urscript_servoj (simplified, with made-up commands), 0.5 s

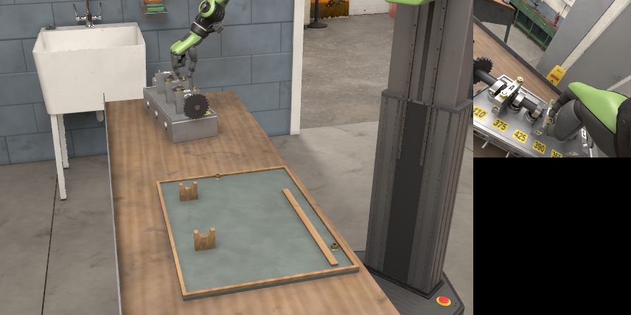R joints -59 97 80 -7 118, 368 -623 1021, -1 -2 -100, 89 -45 0, 7, tips 15 32 124, 17 63 125, 7 45 70, -11 42 62. Torso joints 907. Base. Camera 1548 728 1562, -66 -62 -43, -68 73 -1
servoj([-1.0221, 1.6881, 1.3964, -0.1208, 2.0595])
rq_move(236)
set_thumb([0.015, 0.032, 0.124])
set_index([0.017, 0.063, 0.125])
set_middle([0.007, 0.045, 0.070])
set_ring([-0.011, 0.042, 0.062])
set_torso([0.907])
set_base([0.000, 0.000, 0.0000])

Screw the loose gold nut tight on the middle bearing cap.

rq_move(255)
set_thumb([0.009, 0.044, 0.123])
set_index([0.023, 0.051, 0.124])
set_middle([0.007, 0.045, 0.069])
set_base([0.000, 0.000, 0.0002])
